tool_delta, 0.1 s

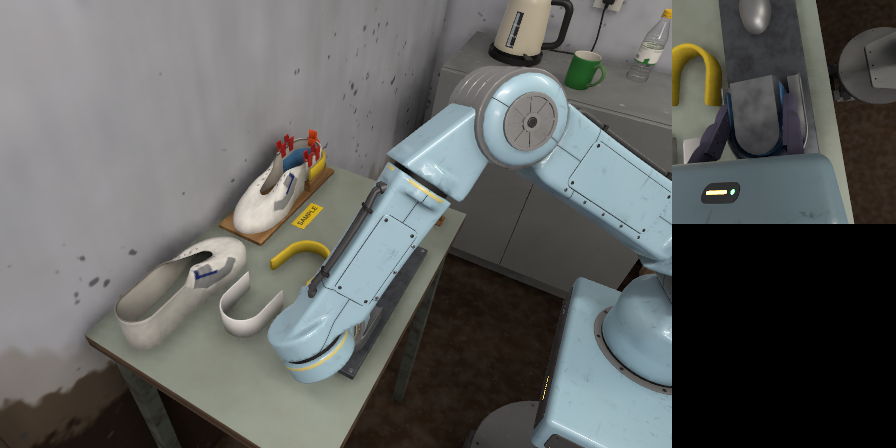R 68 582 441, 38 63 68, 87 0 -49, 58. Camera 638, 3 67 74, 100 -5 0

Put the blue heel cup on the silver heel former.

R500500500500500500514
